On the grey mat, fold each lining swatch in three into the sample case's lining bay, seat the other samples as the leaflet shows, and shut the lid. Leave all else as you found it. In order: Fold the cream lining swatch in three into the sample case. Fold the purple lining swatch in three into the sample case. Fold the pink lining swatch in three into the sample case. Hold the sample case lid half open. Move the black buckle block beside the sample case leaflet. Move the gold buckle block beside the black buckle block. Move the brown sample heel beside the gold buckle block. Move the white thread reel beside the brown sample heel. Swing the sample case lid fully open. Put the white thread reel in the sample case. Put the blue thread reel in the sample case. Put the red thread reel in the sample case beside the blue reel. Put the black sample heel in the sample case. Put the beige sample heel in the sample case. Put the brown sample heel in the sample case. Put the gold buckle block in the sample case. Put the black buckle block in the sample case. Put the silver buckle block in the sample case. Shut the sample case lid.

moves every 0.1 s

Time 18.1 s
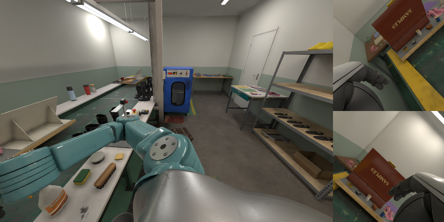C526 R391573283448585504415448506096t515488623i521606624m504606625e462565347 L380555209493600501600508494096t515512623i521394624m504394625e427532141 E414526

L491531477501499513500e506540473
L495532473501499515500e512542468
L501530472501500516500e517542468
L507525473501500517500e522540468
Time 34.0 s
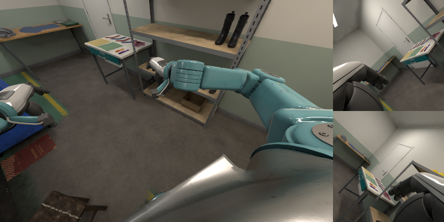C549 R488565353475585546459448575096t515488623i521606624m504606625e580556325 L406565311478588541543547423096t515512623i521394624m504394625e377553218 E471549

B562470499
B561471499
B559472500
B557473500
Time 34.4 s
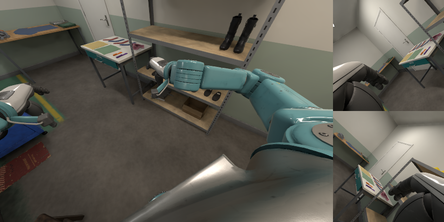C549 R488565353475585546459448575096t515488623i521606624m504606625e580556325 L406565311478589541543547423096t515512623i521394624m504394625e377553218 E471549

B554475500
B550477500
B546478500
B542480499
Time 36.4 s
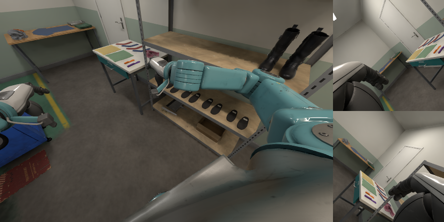C549 R488565353475585546459447575096t515488623i521606624m504606625e582556325 L406564311478588541543547423096t515512623i521394624m504394625e377553221 E471549

B563489538
B565489540
B566489541
B566489541
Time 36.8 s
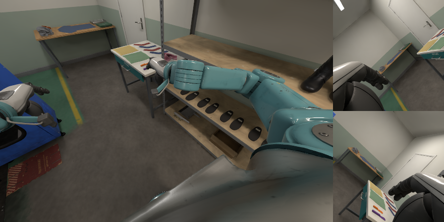C549 R488565353475585546459448575096t515488623i521606624m504606625e583556324 L406564311478588541543547423096t515512623i521394624m504394625e378553221 E471549

B565489540
B564490539
B561490537
B556490534
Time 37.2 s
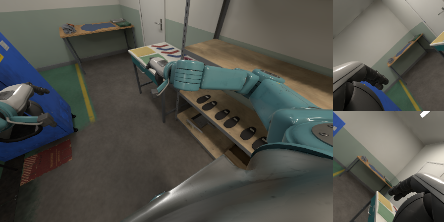C549 R488565353475585546459448575096t515488623i521606624m504606625e583556325 L406565311478589541543547423096t515512623i521394624m504394625e378553220 E471549

B550491531
B543492527
B536494523
B528495518
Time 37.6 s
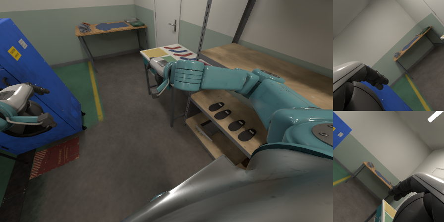C549 R488565353475585546459448575096t515488623i521606624m504606625e581556327 L406565311478589541543547423096t515512623i521394624m504394625e377553221 E471549

B520496513
B511497507
hold
hold
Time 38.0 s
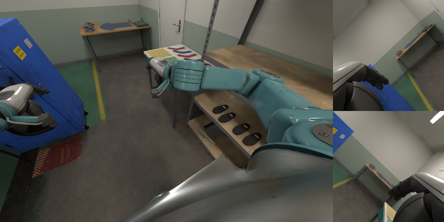C549 R488565353475585546459448575096t515488623i521606624m504606625e580556329 L406565311478589541543547423096t515512623i521394624m504394625e377553222 E471549

hold
hold
hold
Le501505501
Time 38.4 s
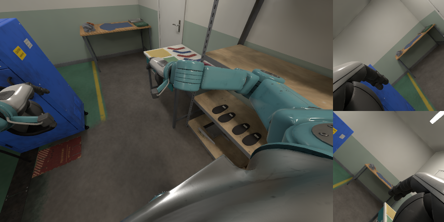C549 R488565353475585546459448575096t515488623i521606624m504606625e580556329 L406564311478588541543547423096t515512623i521394624m504394625e377553222 E471549

Le506519504
Le511531506
Le515536508
L500500500e518537509
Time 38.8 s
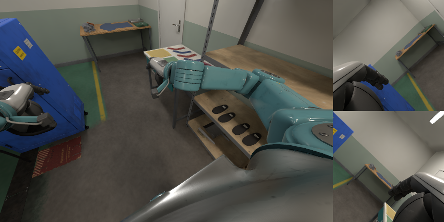C549 R488565353475585546459448575096t515488623i521606624m504606625e580556329 L406564311478589541543546422096t515512623i521394624m504394625e381564224 E471549

Le522538511
Le526537512
Le529536513
Le532533514
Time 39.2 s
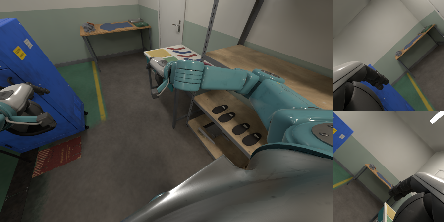C549 R488565353475585546459448575096t515488623i521606624m504606625e580556329 L406564311479589541543546422096t515512623i521394624m504394625e391580229 E471549

Le536531515
Le539528516
Le541525517
Le544521517
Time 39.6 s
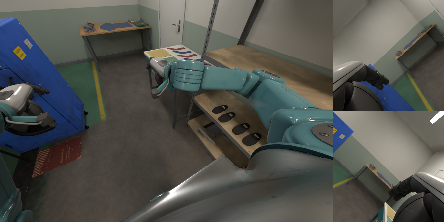C549 R488565353475585546459448575096t515488623i521606624m504606625e580556329 L406564311479589541543546422096t515512623i521394624m504394625e408593236 E471549

Le545516517
Le531509512
hold
hold
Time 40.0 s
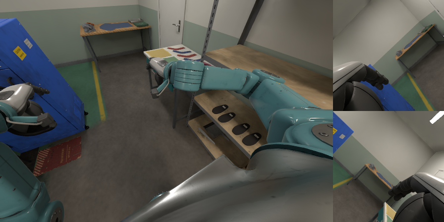C549 R488565353475585546459448575096t515488623i521606624m504606625e580556329 L406565311478589541543546422096t515512623i521394624m504394625e421597241 E471549

hold
hold
hold
Re496515497
Re490530494
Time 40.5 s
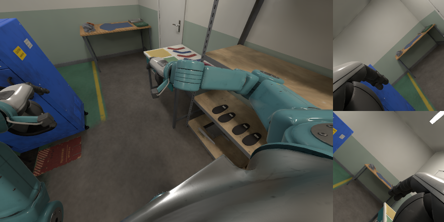C549 R488565353475585546459447575096t515488623i521606624m504606625e579559329 L406564311478589541543547423096t515512623i521394624m504394625e420597241 E471549

Re487537491
R500500500e484537489
Re481537487
Re478537485
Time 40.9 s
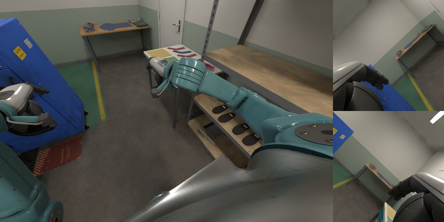C549 R488565353475585546459448575096t515488623i521606624m504606625e573574324 L406564311478589541543547423096t515512623i521394624m504394625e420597241 E471549

Re475536482
Re472534480
Re469532478
Re466530476
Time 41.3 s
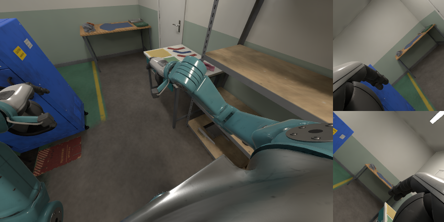C549 R488565353475585545459448575096t515488623i521606624m504606625e561590316 L406565311478589541543547423096t515512623i521394624m504394625e420597241 E471549

Re464527474
Re462523472
Re463518473
R500500500e476510483
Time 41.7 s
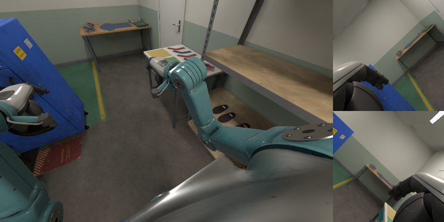C549 R488565353474585546459448575096t515488623i521606624m504606625e545600304 L406565311478589541543547423096t515512623i521394624m504394625e420597241 E471549

Re491503494
hold
hold
hold
E505496
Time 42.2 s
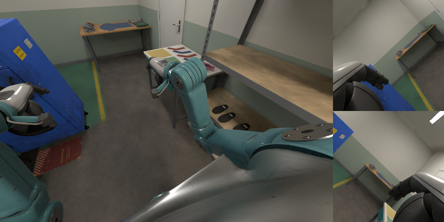C549 R488565353475585546459448575096t515488623i521606624m504606625e543600302 L406564311478588541543547423096t515512623i521394624m504394625e420597241 E471549

E527481
E558459
E585440
E595433
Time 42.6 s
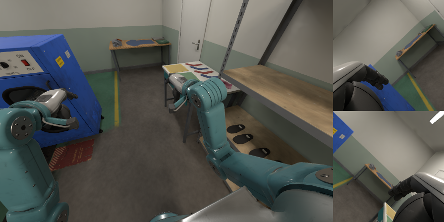C541 R513568352484585550475448581096t515488623i521606624m504606625e557603291 L424567327487589545527547416096t515512623i521394624m504394625e424600255 E483541

E583442
E554462
hold
hold
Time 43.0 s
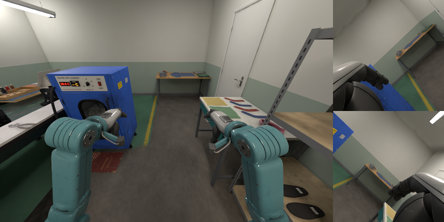C529 R547572342499585552499448585096t515488623i521606624m504606625e572607271 L455572343500589547501547411096t515512623i521394624m504394625e434605274 E499529

hold
hold
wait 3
B501500500
B504500500
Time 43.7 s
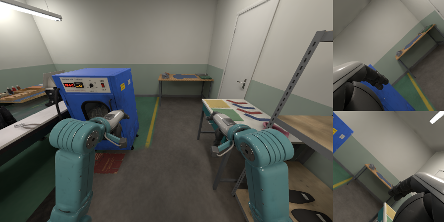C528 R548572341500585552500448585096t515488623i521606624m504606625e572608270 L456572344500588547501547412096t515512623i521394624m504394625e435605275 E500529

B509500500
B513500500
B516500500
B519501500
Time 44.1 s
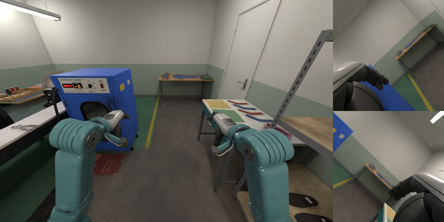C528 R548572341500585552500448585096t515488623i521606624m504606625e572608269 L456572344500588547501547412096t515512623i521394624m504394625e435605274 E500529

B523501500
B526500501
B529500501
B533501500
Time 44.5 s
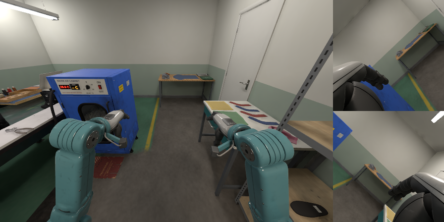C528 R548572341500585552500448585096t515488623i521606624m504606625e572608269 L456572344500588547501547412096t515512623i521394624m504394625e435605273 E500529

B536501500
B539500501
B542500501
B545501500
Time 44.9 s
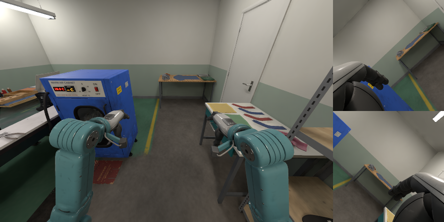C528 R548572341500585552500448585096t515488623i521606624m504606625e572608268 L456572344500588547500547412096t515512623i521394624m504394625e435605273 E500529

B548501500
B550501501
B553501501
B555501501
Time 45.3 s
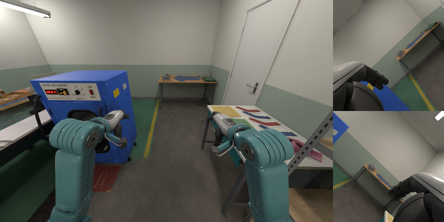C528 R548572341500585552500448585096t515488623i521606624m504606625e572608267 L456572344500588547501547412096t515512623i521394624m504394625e435605272 E500529

B557501500
B560501500
B562501501
B564501501
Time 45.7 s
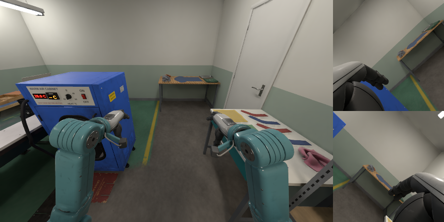C528 R548572341500585552500448585096t515488623i521606624m504606625e572608267 L456572344500589547501547411096t515512623i521394624m504394625e435605271 E500529

B566501501
B567501501
B568501501
B570501501
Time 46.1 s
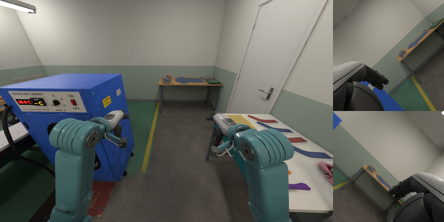C528 R548572341500585552500448585096t515488623i521606624m504606625e572608266 L456572344500589547501547411096t515512623i521394624m504394625e435605271 E500529

B571501501
B572501501
B573501501
B574501500
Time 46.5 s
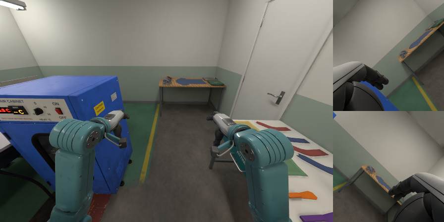C528 R548572341500585552500448585096t515488623i521606624m504606625e572608266 L456572344500589547501547411096t515512623i521394624m504394625e435605271 E500529

B574501500
B574501501
B574501501
B574501501
